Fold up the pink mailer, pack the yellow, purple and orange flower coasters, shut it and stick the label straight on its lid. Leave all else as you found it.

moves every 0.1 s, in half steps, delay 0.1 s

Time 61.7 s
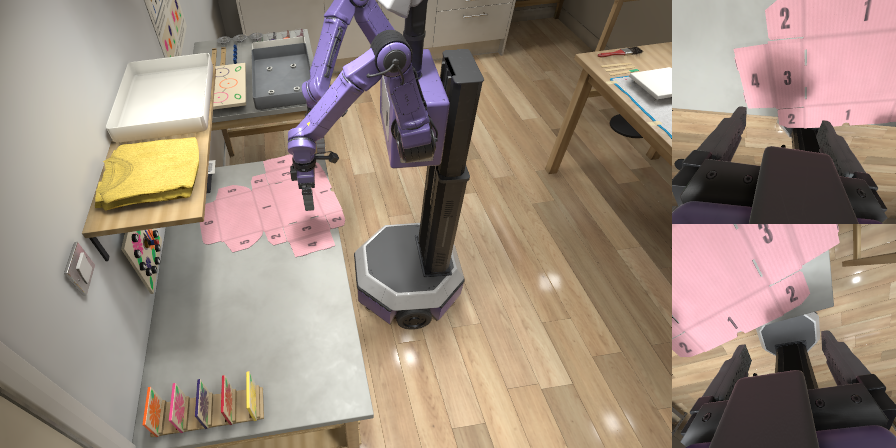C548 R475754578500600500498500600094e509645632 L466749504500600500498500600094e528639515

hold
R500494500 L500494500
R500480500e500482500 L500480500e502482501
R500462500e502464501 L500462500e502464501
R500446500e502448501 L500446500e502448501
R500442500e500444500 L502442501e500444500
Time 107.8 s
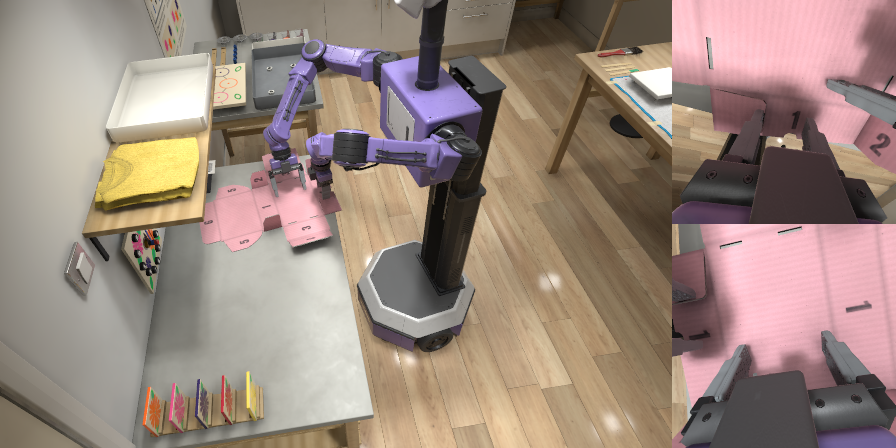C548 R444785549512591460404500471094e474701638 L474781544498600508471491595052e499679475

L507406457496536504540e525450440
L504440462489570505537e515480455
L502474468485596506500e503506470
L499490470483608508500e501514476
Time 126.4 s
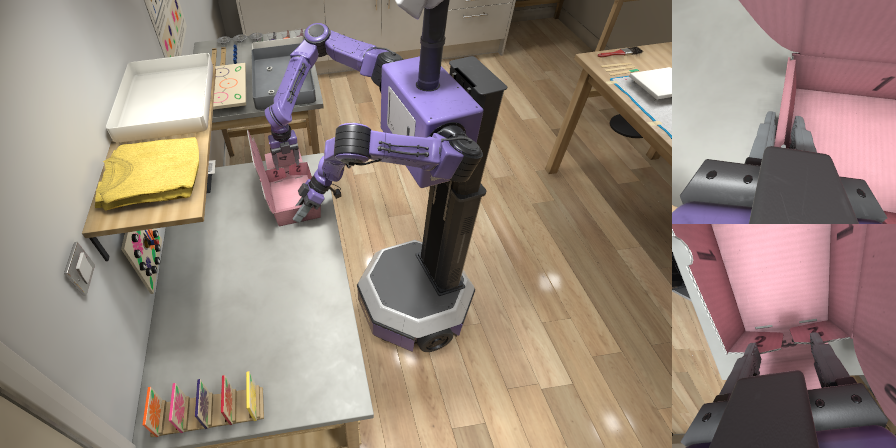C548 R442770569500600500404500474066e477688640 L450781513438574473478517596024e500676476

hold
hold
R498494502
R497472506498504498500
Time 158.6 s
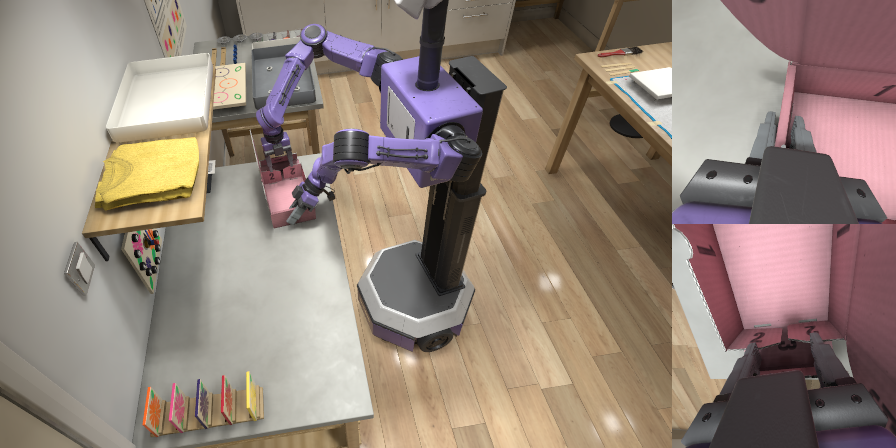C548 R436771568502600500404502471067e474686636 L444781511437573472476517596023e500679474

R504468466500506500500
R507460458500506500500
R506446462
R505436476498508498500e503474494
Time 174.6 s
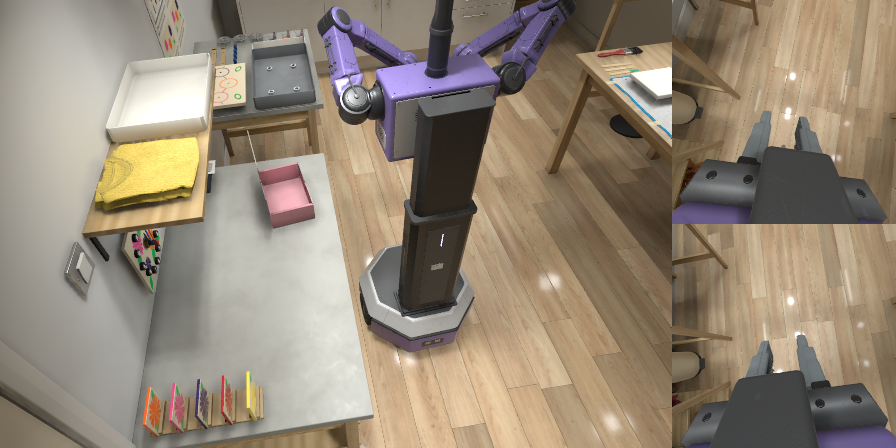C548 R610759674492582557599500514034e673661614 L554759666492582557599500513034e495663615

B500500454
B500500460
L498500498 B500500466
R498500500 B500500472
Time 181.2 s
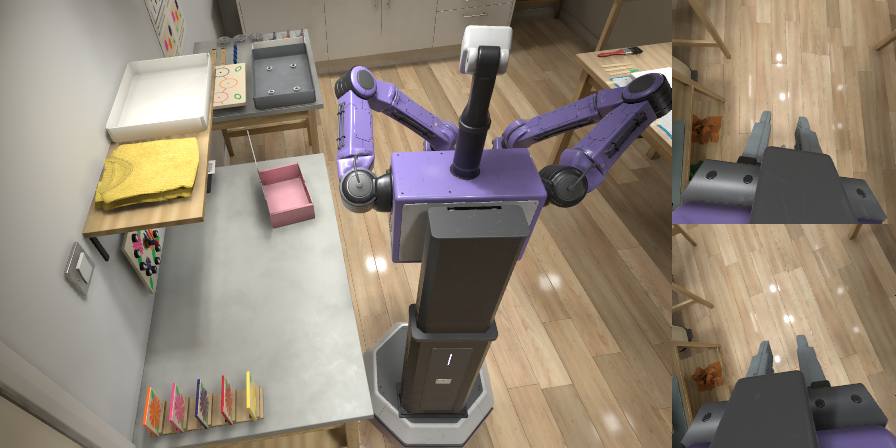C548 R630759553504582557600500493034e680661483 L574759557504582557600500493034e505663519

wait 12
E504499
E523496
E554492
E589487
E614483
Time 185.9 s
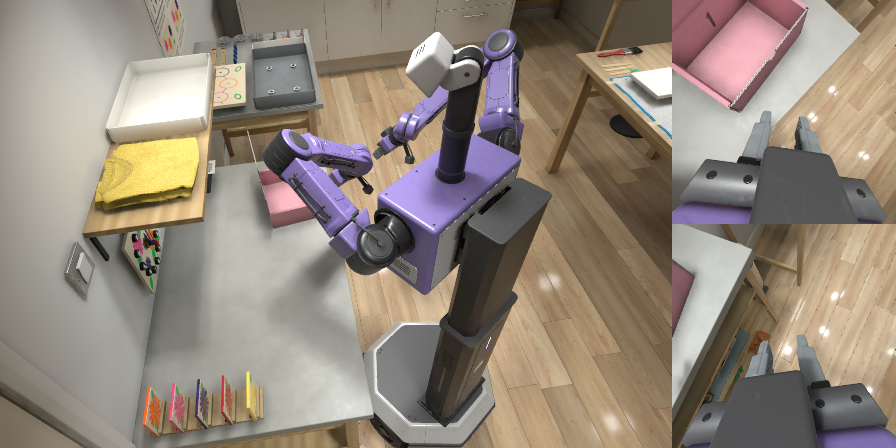C548 R524759565462582543574500567034e612660550 L483759527462582543575500567034e463663453

L502498499 B499501543
R502498500 B499501532
B499501521
R505500503
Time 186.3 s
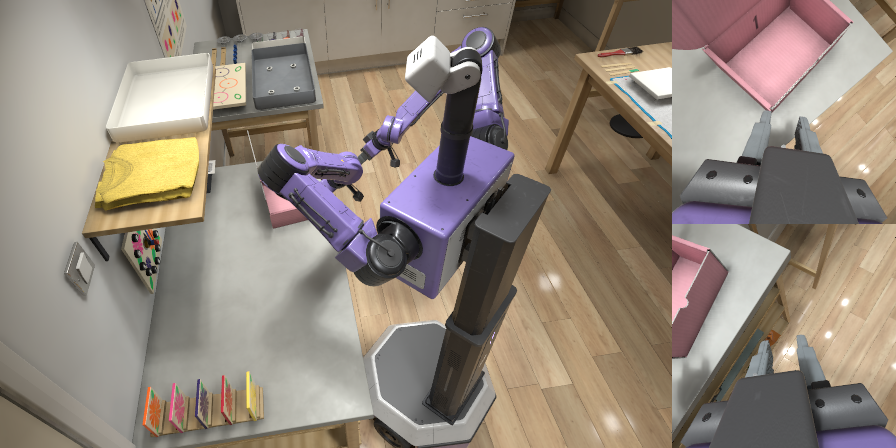C548 R510759559457582538566500575034e597660555 L473759517457582538567500575034e461663440

L502500502
L502500502
hold
hold
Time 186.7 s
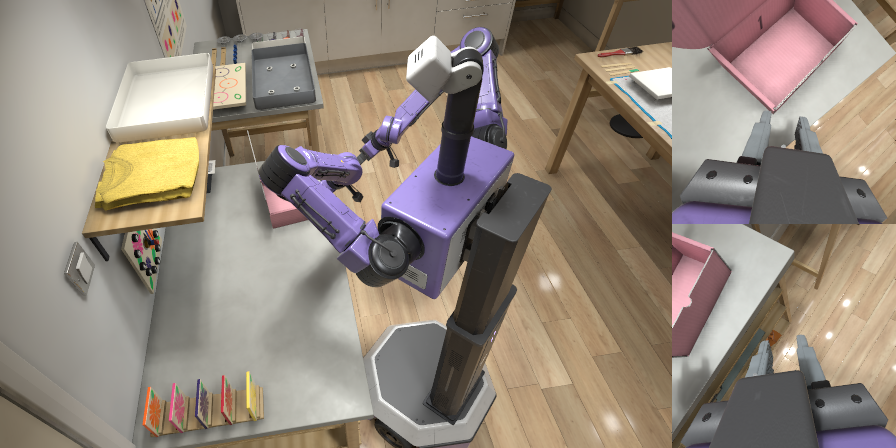C548 R510759559457582538566500575034e596660556 L473759516457582538566500575034e462663438

hold
L483502458498506474500 B500500500
L467502414495514450500
L452504376494522432500e385540290
L448504361494526428506e402562271
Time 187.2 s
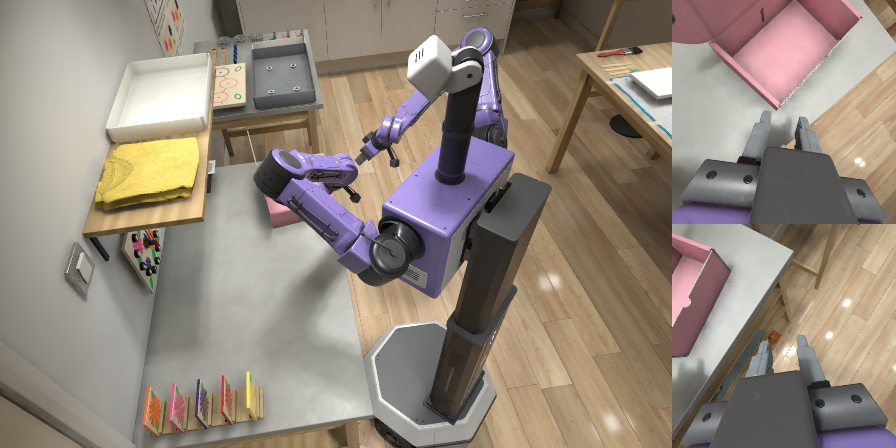C548 R510759559456582537566501575034e596661556 L471759512466586537568495574034e456663431

L447506357492532432500e431584274
L447508357491534439500e462592291
L449508357491538449500e489588317
L448508353490540455500e508576346
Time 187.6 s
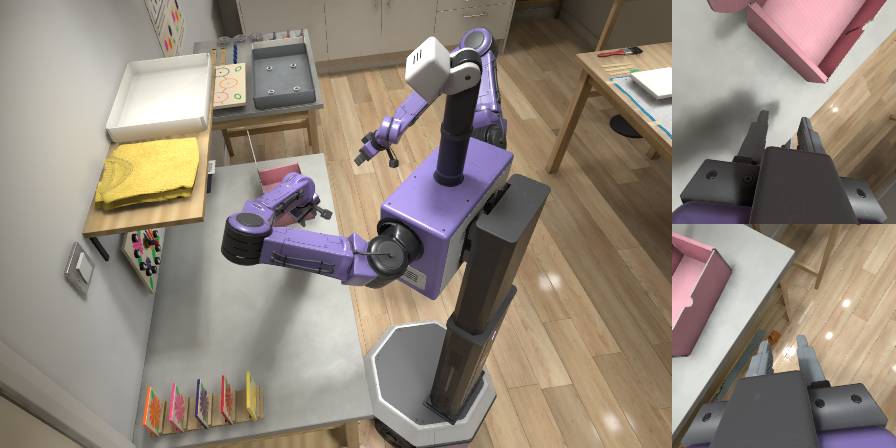C548 R509759558457582538566500575034e596661556 L462760489506593536572471563040e443675395

L450508350488542464500e519560377
L450508348487542470500e525550398
L451508346486542478500
L453506344485540484500
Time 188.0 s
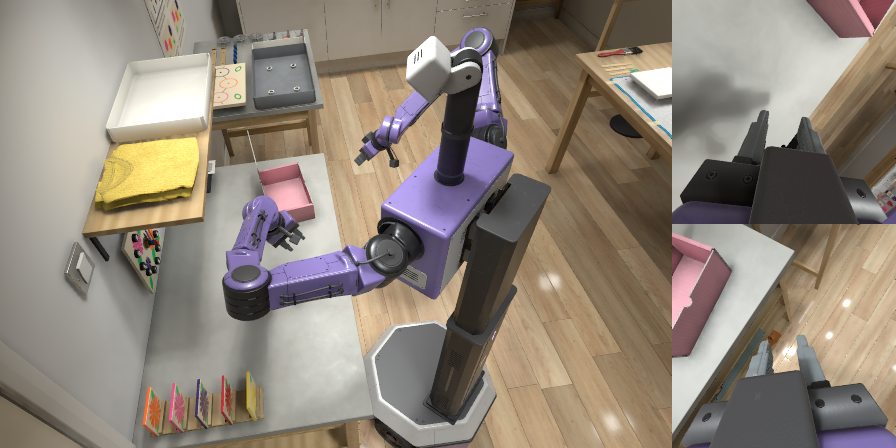C548 R510759558457582538566500575034e596661556 L454761466533591526577459549040e445686373

L453504344483538493500
L457502345481536497500
L459500343480534503500
L460498340481534505500
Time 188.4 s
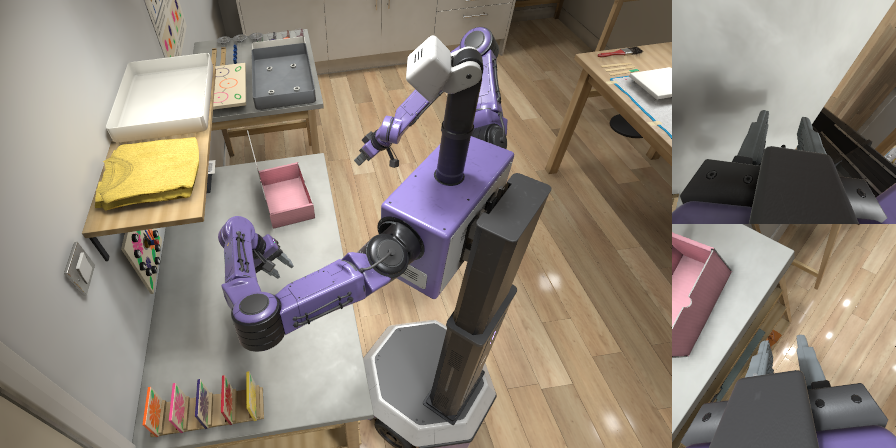C548 R510759559457582538566500575034e596660556 L446762442542590511583457535040e451691359

L462496340479532510500
L464496340478528514500
L467494341477526518500
L469492341477522522500
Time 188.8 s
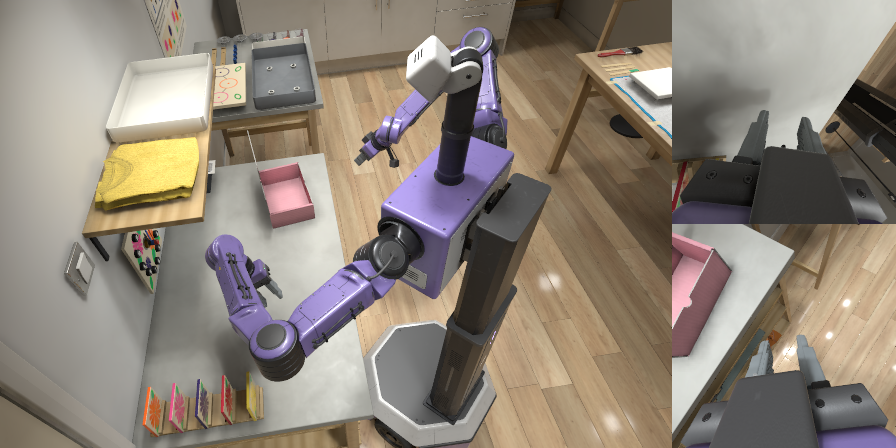C548 R510759559457582538566500575034e596660556 L440762416538592495590464524040e460698347

L471490341476520524500
L472488338476518528500e600552444
L474486336475516531500e605532448
L477484340477512530500e604514454
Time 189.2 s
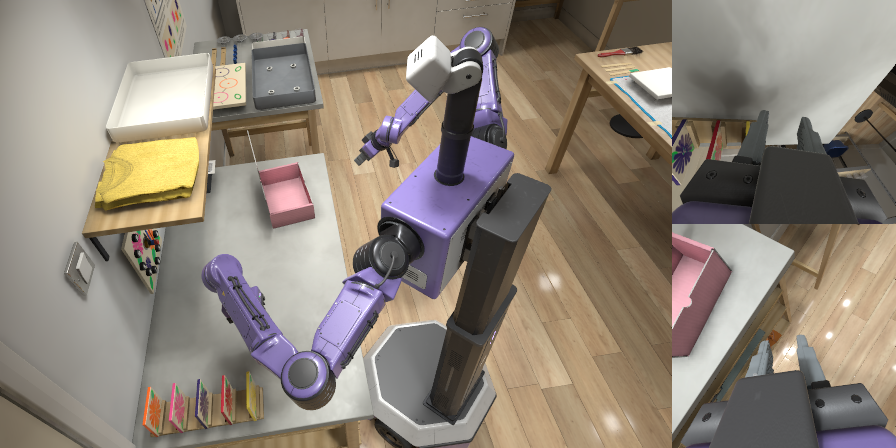C548 R510759559457582538566500575034e596660556 L435760391525595481596478517040e475709337

L482484357478510528500e597504461
L486484383482506523500e580500472
L491488424487504517500e552496483
L495492460
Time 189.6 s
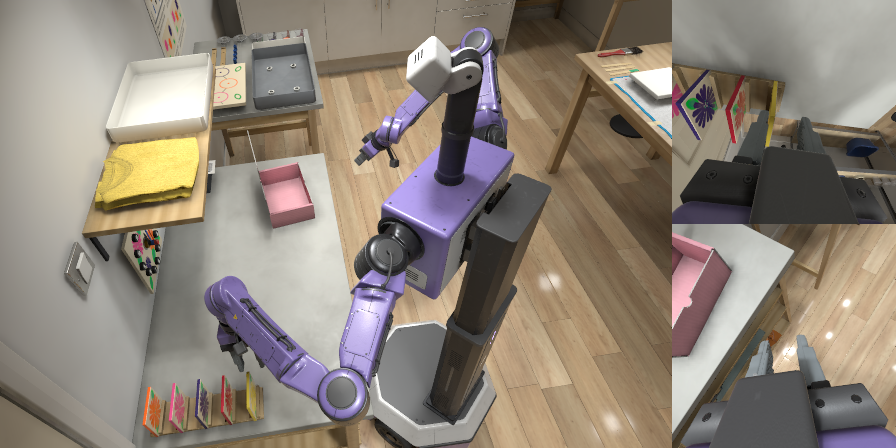C548 R510759559457582538566500575034e596661556 L432758368508595469599496513040e491712330

hold
hold
hold
L492526489
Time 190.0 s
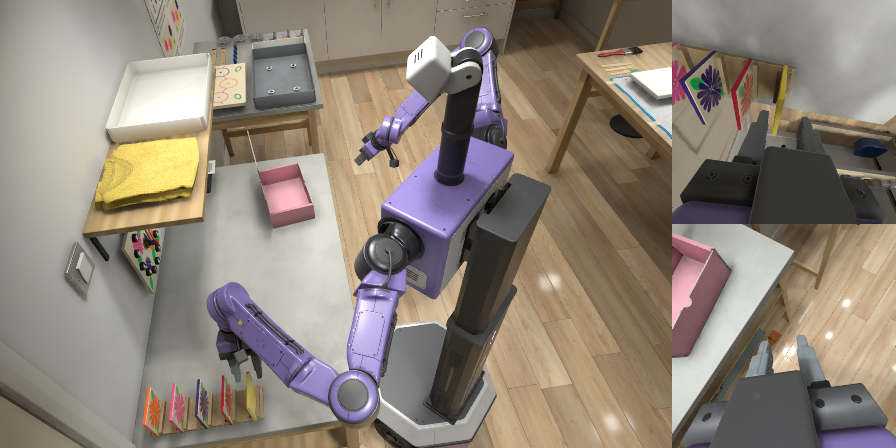C548 R510759559457582538566500575034e596661556 L431757363504594466599500512040e494711329

L486548480500502500490
L488562478
L493558481
L498540490
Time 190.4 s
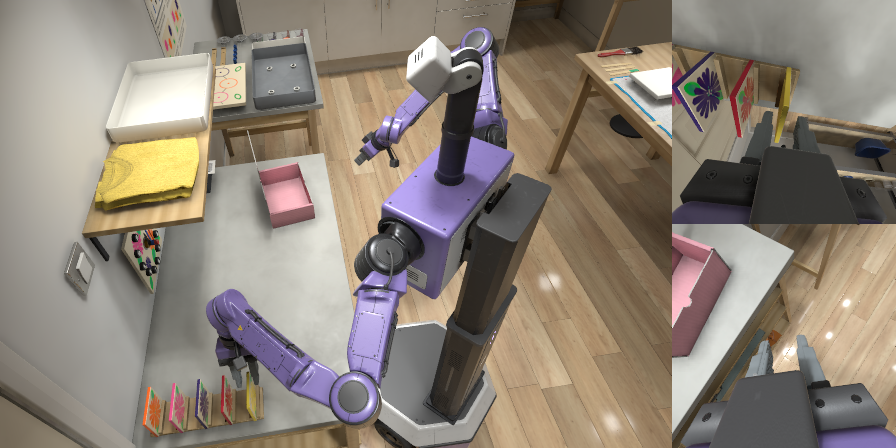C548 R510759559457582538566500575034e596661556 L430763361504594466599500512030e495714330

hold
hold
L500500500500500500470
hold
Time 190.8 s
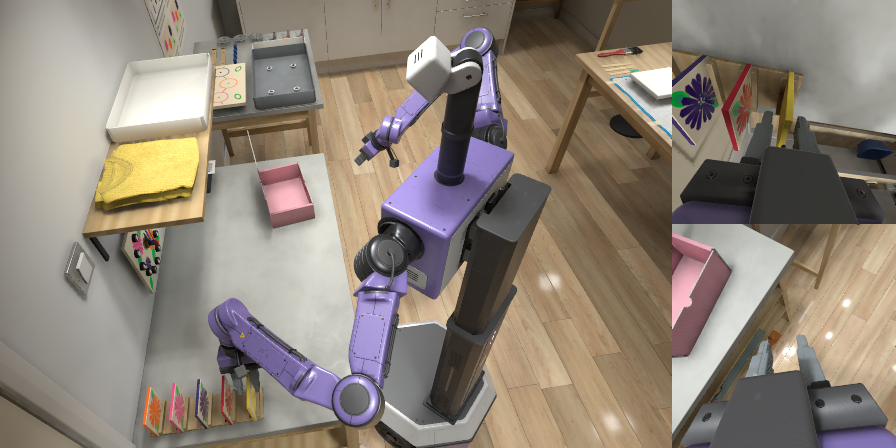C548 R510759559457582538566500575034e596661556 L429768360504594466599500512030e496717330

hold
hold
L500496500
L500480500
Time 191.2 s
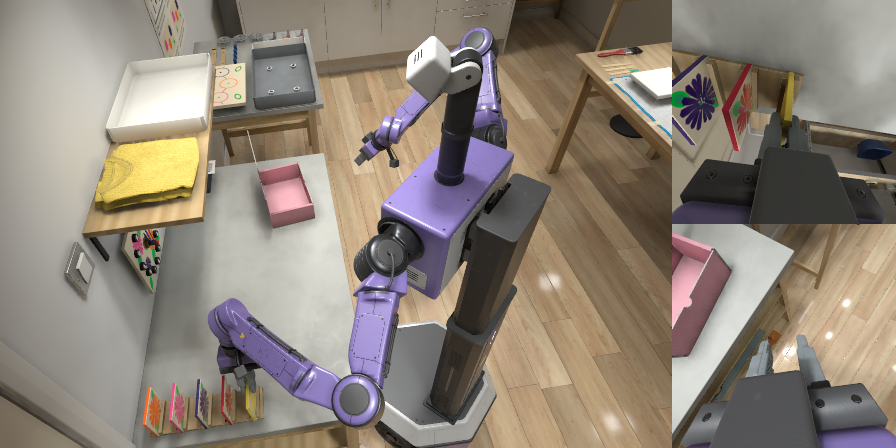C548 R510759559457582538566500575034e596661556 L429768359504594466599500511011e496717330

L500462500e500494498
L500464500e498492498
L500476500
hold
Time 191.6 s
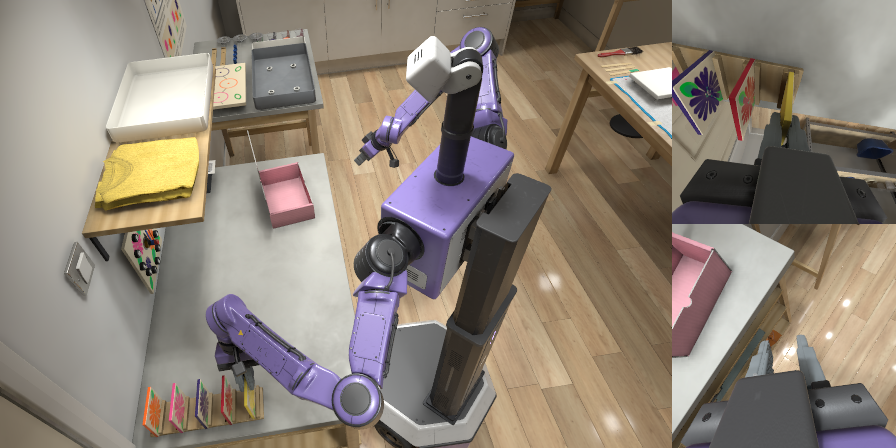C548 R510759559457582538566500575034e596660556 L429763359504594466599500511011e496716330

hold
hold
L504494548504506499500
L509488598508512497500
L513482644511518496500
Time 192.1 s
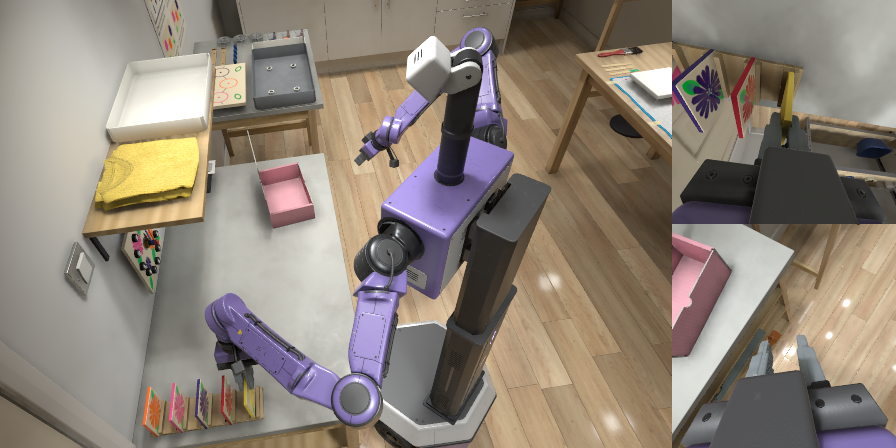C548 R510759559457582538566500575034e596661556 L429762360504594466599500511011e495715330

L515480660515522493500
L518478663515524495500
L520476661517524495500
L522474663518524497500
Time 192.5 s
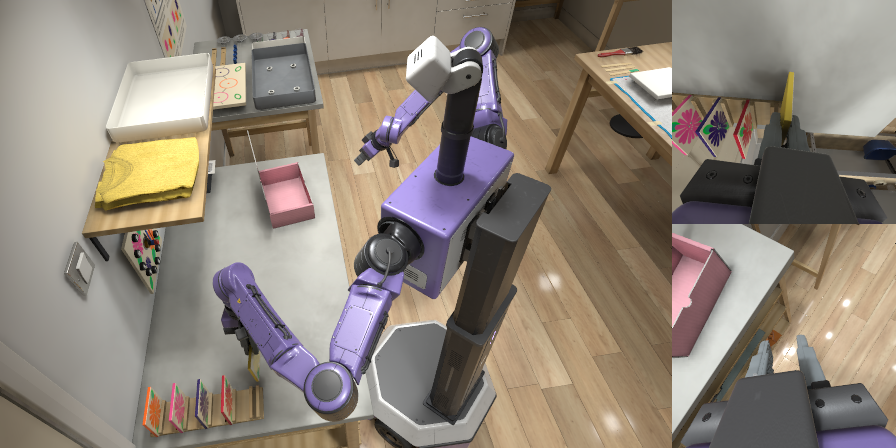C548 R510759559457582538566500575034e596660556 L431759384503596472600497500011e481708333

L522472665520526499500
L524470664520526501500
L523470660523528502500
L527468658523528504500
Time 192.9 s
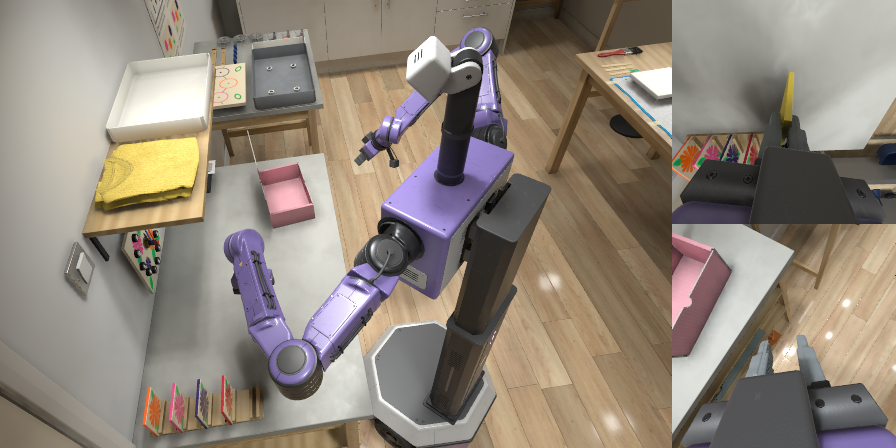C548 R510759559457582538566500575034e596660556 L435755410501598481599497485011e465701343

L527466658525530506500
L529464659526532508500
L530464663528532509500
L532466663529534513500
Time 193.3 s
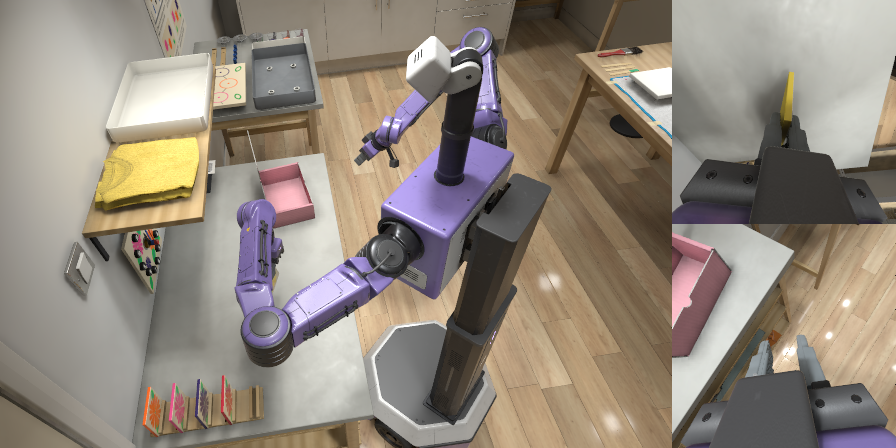C548 R510759559457582538566500575034e596660556 L439750435496600493595502469011e453692356

L534466663531534515500
L534466663532536519500
L534468661532536521500
L533472659533536525500e475482600
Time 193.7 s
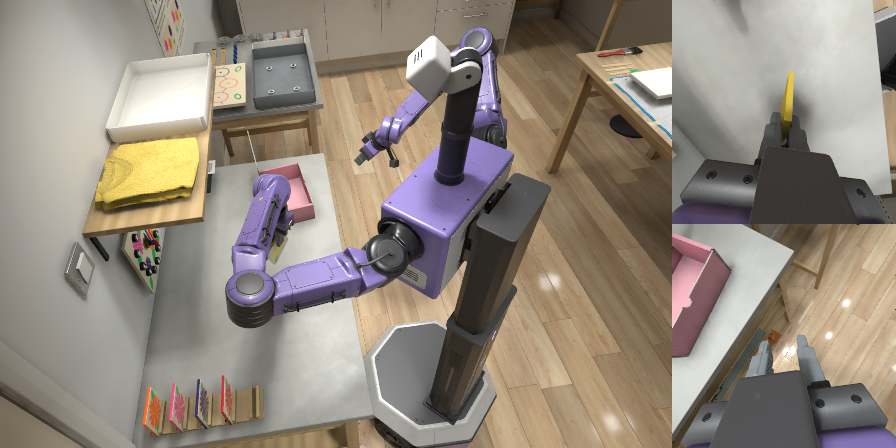C548 R510759559457582538566500575034e596660556 L444745461489599509587514453011e445683372

L531478659533538527500
L528486664534538531500
L523494669532540535500
L516508666529538540500e494514619
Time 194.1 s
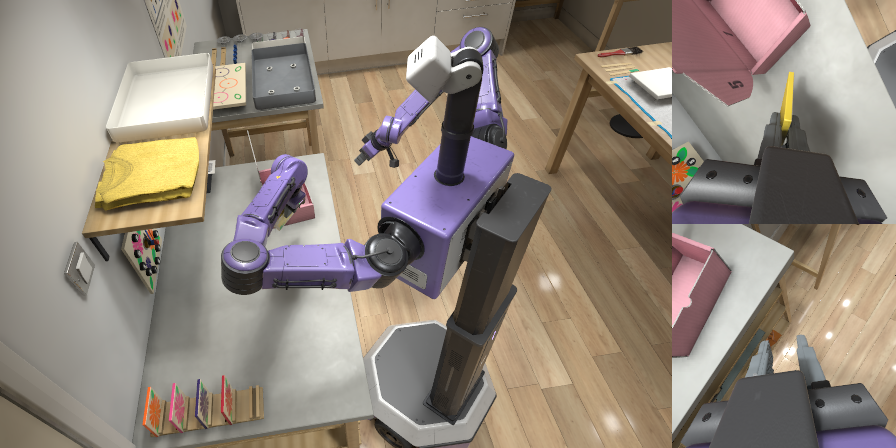C548 R510759559457582538566500575034e596660556 L449742486479593529573535441011e442680389

L508520663527536542500e500526620
L496538657522532545500e506538621
L484552653518530546500e515546621
L474566643511526543500e522554618
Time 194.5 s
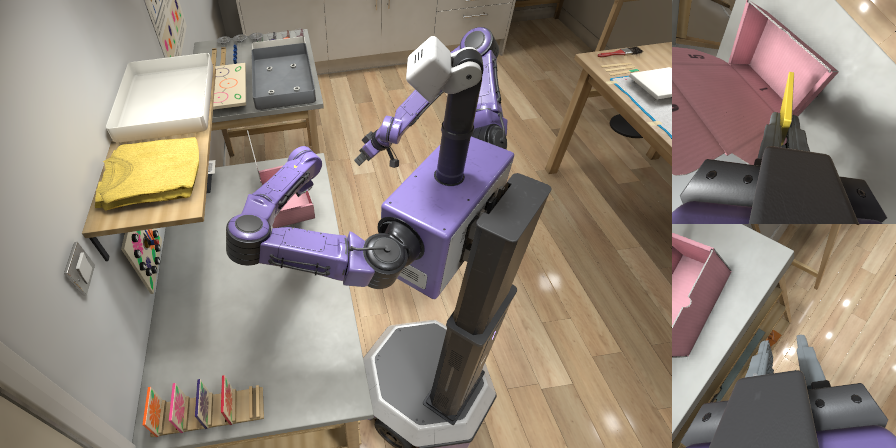C548 R510759559457582538566500575034e596660556 L451744512467582547551557435011e441683409

L466576634507520541500
L457588625502516538500
L453594616500510536500
L461592592498508527500e550566591
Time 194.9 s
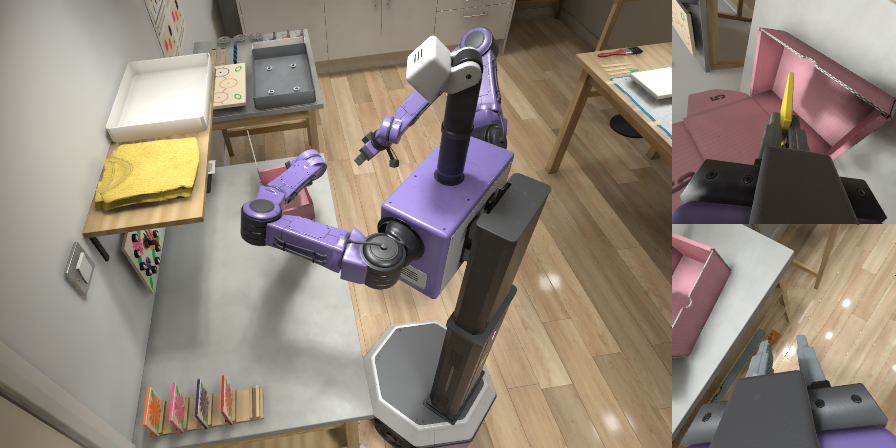C548 R510759559457582538566500575034e596660556 L446756535456572554528568433011e446691428

L474582563e542560566
L486562537e526548536
L491542520
L495522509
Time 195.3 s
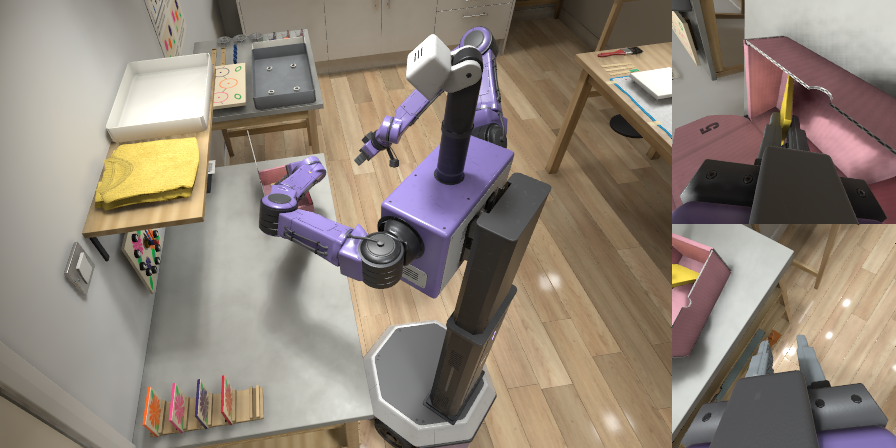C548 R510759559457582538566500575034e596660556 L441770547450567555518570431011e453701441

L496510503500500500539
L499506492
L503506483500500500540
L506506475502500500540
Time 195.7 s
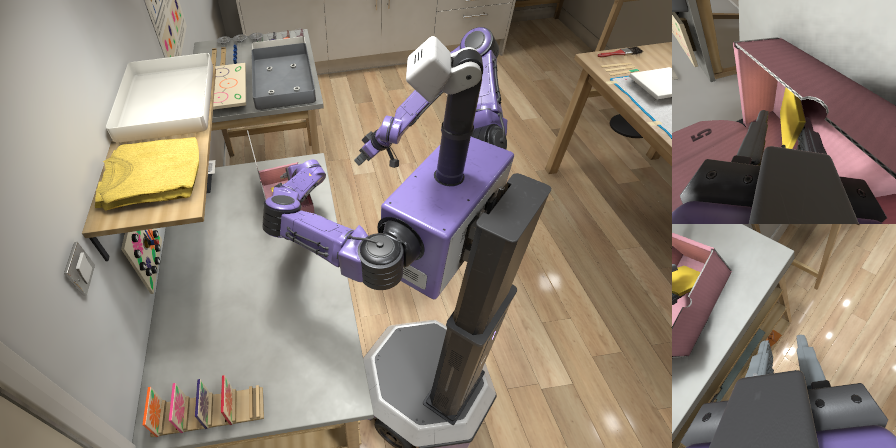C548 R510759559457582538566500575034e596661556 L441773548450567555518570431050e454703442

L505502473502500500528
L505500479
hold
hold
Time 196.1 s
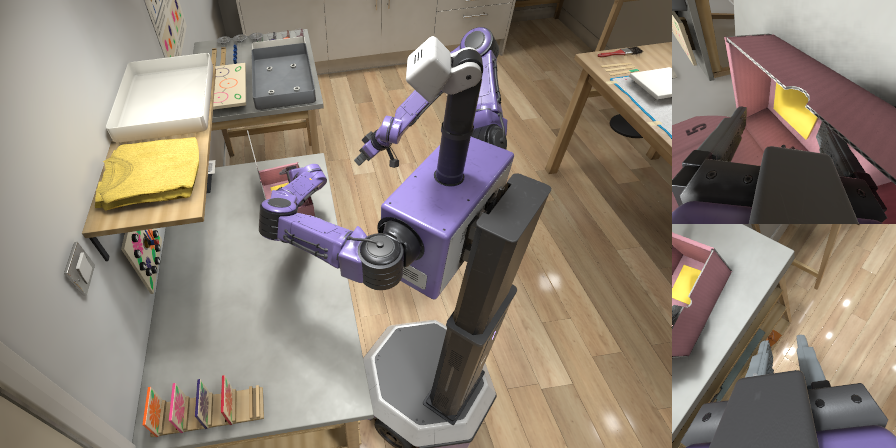C548 R510759559457582538566500575034e596661556 L442774544450566556518571432094e452703439

hold
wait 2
L507468491
L514438475498498500500e484462478
Re496498501 L522412441497490496500e472444454
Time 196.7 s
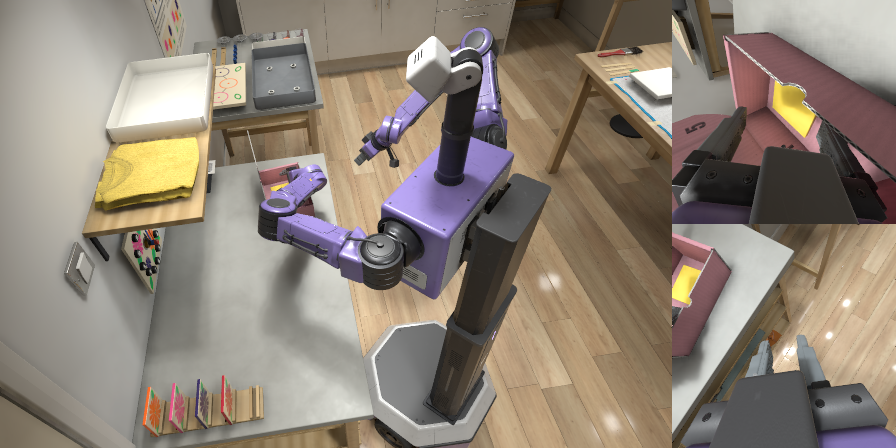C548 R510759559457582538566500575034e596661556 L442773544450567556518571432094e451702439

L528408406492482491500e467436439
L529416375490474488500e465438425
L526424357487468484500
L518438345486462480500
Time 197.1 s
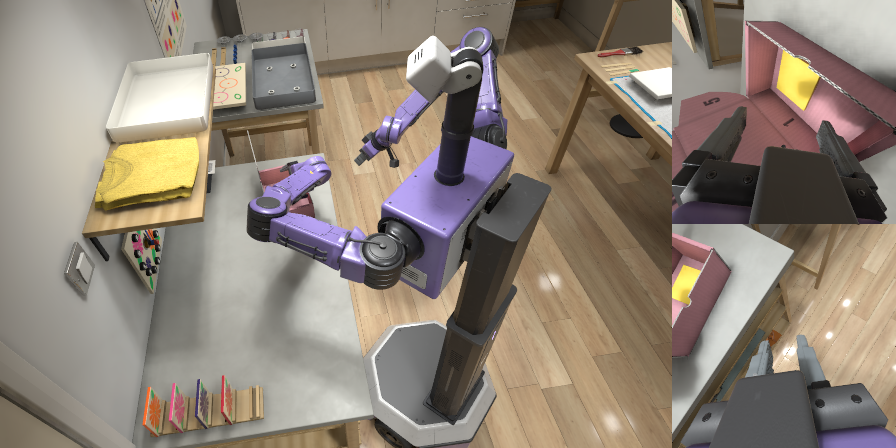C548 R510759559457582538566500575034e596661556 L446760531449570550526568432094e446693430

L512450334484456478460
L503464329482454477460e483450401
L497476326481452475461e489462398
L489488327481452475500e491474390
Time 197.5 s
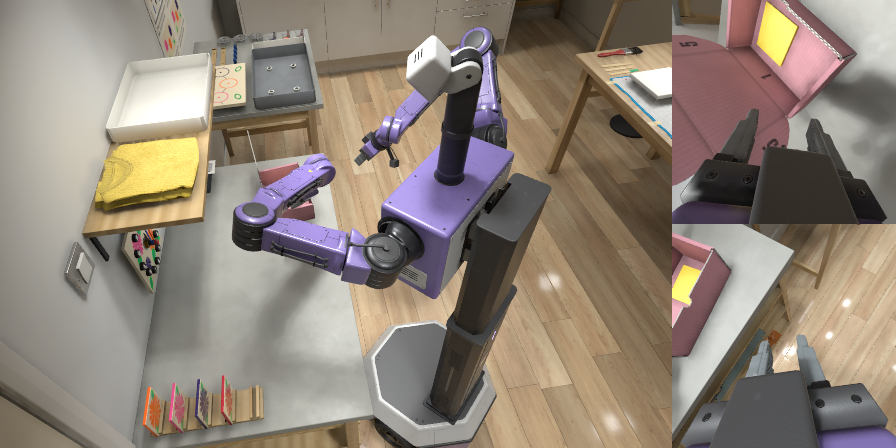C548 R510759559457582538566500575034e596660556 L448750506448578534547560435054e443683415

L483498330481452475500e497480389
L477504333481454475500e503492386
L474510336481454475500e508502379
L467514333481454475500e514518370
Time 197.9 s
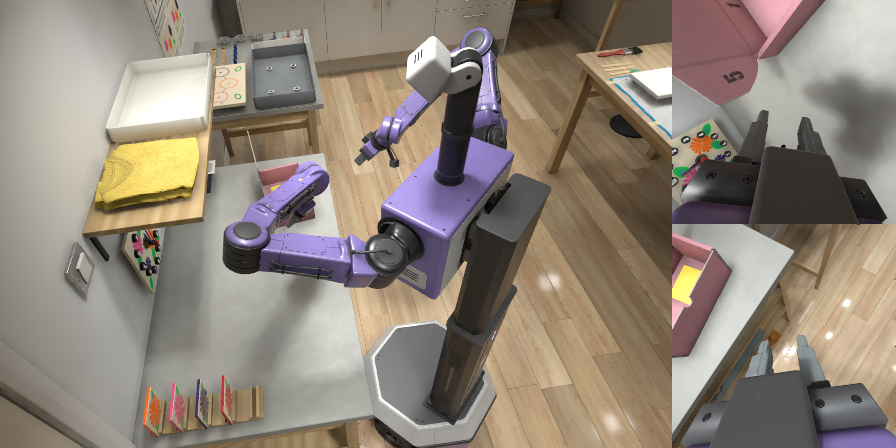C548 R510759559457582538566500575034e596660556 L446749479453587514570546445041e441679397

L463518330481452475500e524530366
L459520333482454477500
L456520337484456478500
L454522337484460478500
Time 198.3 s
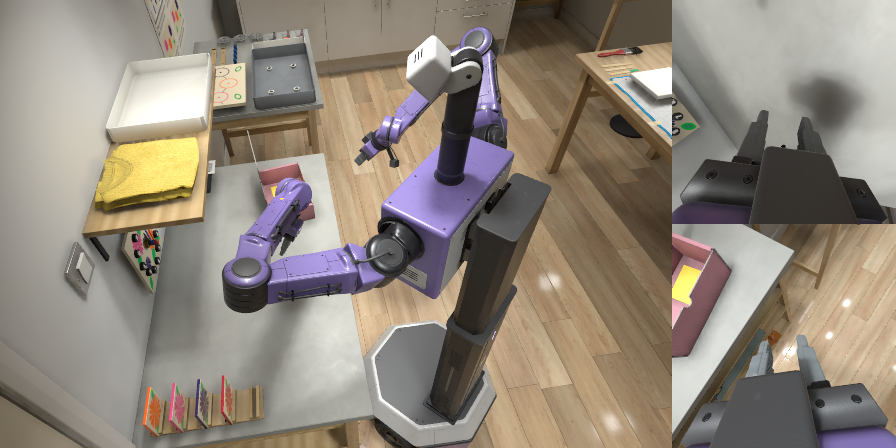C548 R510759559457582538566500575034e596660556 L440751453465593495587531462041e444683375

L448522337484460478500
L443522335484462478500
L442522338484464480500
L441520344485466482500
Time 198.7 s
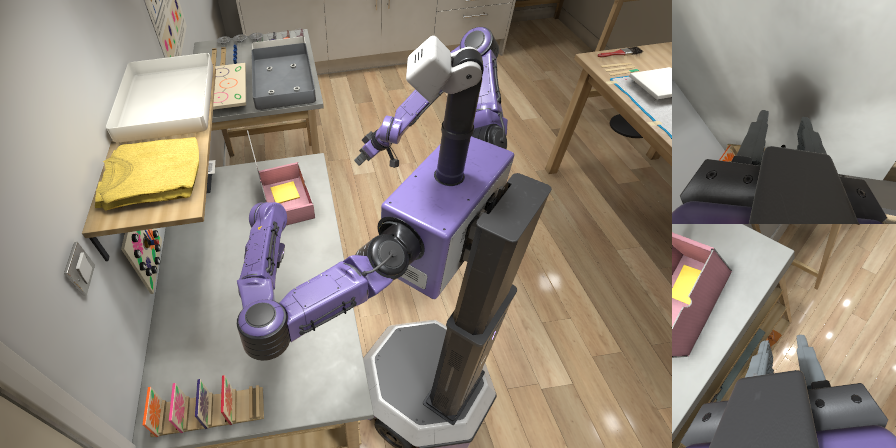C548 R510759559457582538566500575034e596660556 L432755427478596481596518480041e454692354

L437516348487468484500
L434514349487470486500
L429512344487472486500
L427508344490474488500
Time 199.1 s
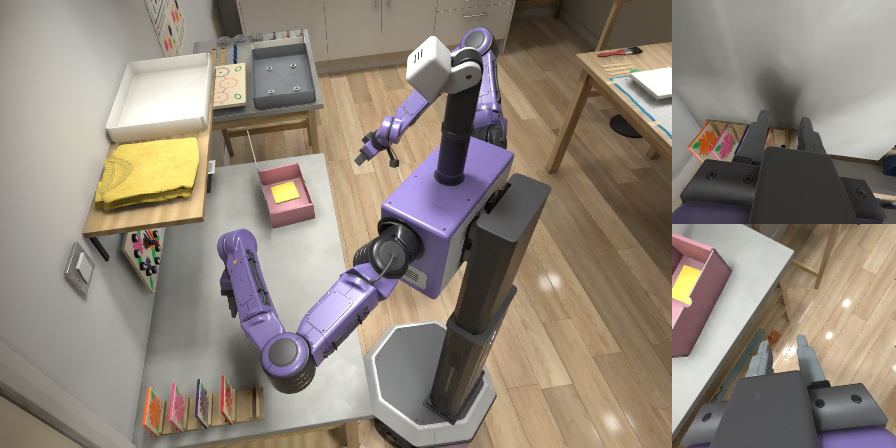C548 R510759559457582538566500575034e596660556 L422757403492596472600508497041e465702343

L425504345490478488500
L423500349492484491500
L424496353493490495500
L431494370
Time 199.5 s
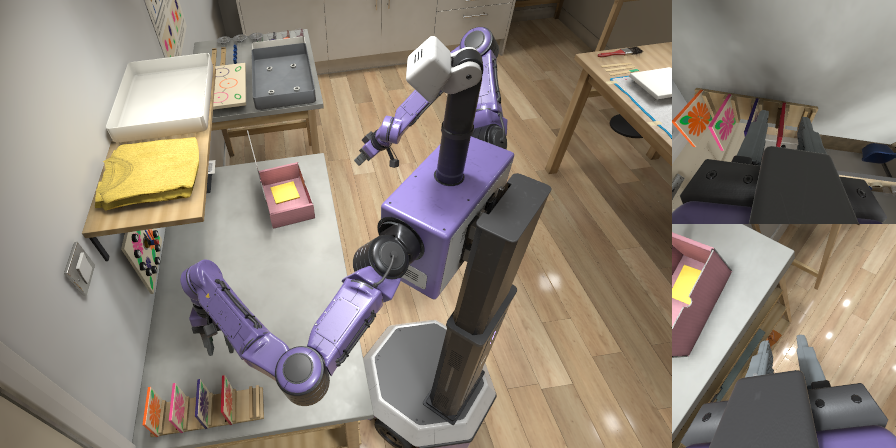C548 R510759559457582538566500575034e596660556 L410758378503595467600500509041e470706339

L443492392
L462494431
L479496463
hold
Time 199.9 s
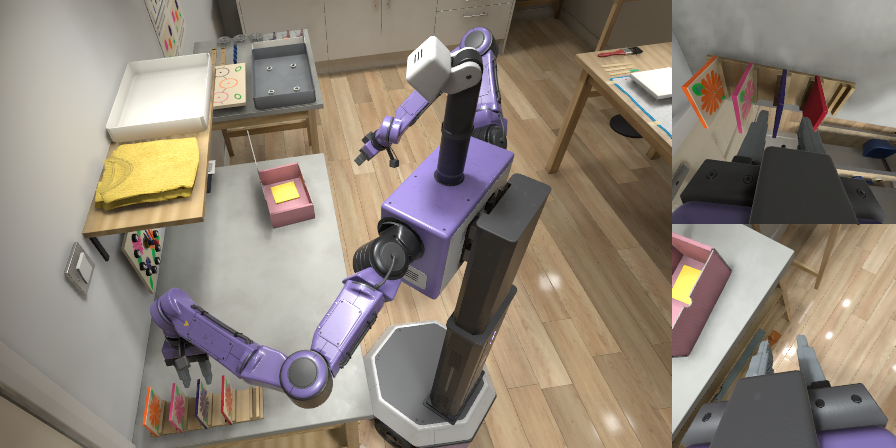C548 R510759559457582538566500575034e596660556 L400757360504594466599500512041e472708339

hold
hold
hold
L502524498
L501548494500498500489
